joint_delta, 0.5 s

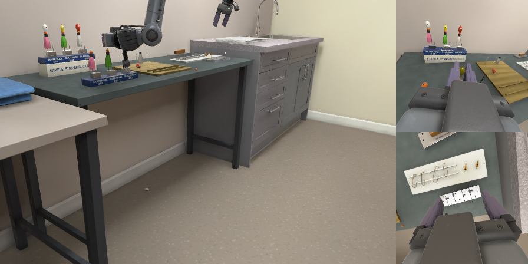R joints 35 92 -99 119 -6 -27 93, 256 -451 1043, 34 0 -94, 0 -100 0, 94. L joints -32 34 -25 43 65 67 79, 170 489 989, 95 -30 -9, -30 -96 0, 16. Torso joints 720. Base. Camera -908 1319 1099, 56 -75 -35, -80 -60 3

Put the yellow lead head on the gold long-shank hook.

R500500500500500499500500 L532465546443464565482485 B500500500
